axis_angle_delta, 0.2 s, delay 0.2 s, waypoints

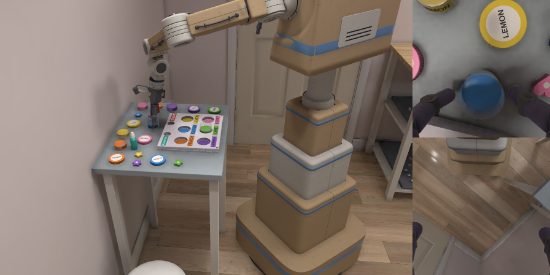R 283 29 1096, 0 0 -100, 0 100 0, 126, tips 0 -74 146, 0 74 147. L 322 589 811, 6 16 -98, 93 -36 0, 58, tips 0 38 146, 0 -37 147. Base. Camera -893 1078 1559, 72 -44 -54, -53 -85 -2

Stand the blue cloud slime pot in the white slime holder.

right position: 0.0 0.0 0.0; rotation: 0.74 -0.67 -0.10 0.1
left position: 0.1 0.0 -0.1; gripper: 4.5; thumb: 0.0 -0.8 0.0; index: 0.0 0.7 0.0
base: 0.0 0.0 0.0
